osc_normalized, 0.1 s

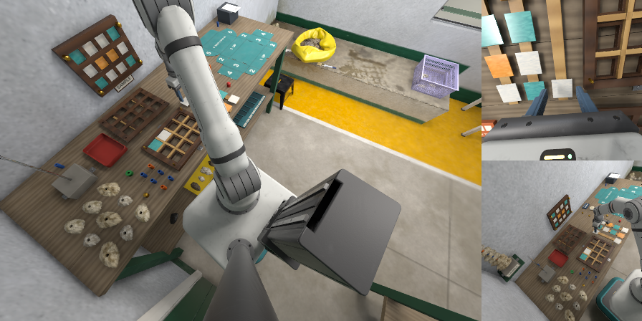R 585 -214 880, 0 0 -100, -16 99 0, 56. Base. Camera -38 104 1486, 26 -32 -91, -77 -63 0

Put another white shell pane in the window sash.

[0.001, -0.001, -0.039, 0.000, 0.000, -0.014, -0.02, 0.000, 0.000, 0.000]
